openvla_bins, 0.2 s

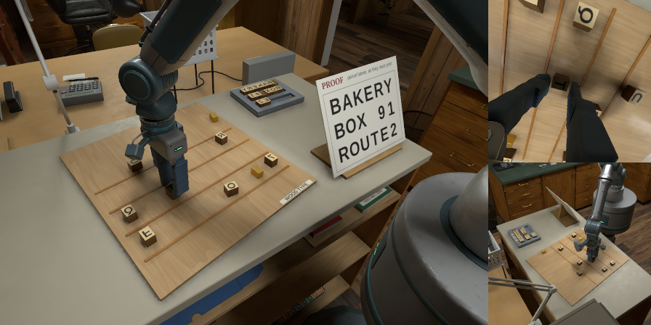R -170 39 667, -3 75 66, -71 -48 52, 34. Base. Camera 514, 3 -75 -66

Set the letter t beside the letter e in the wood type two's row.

129 132 131 128 128 128 95 128 128 128
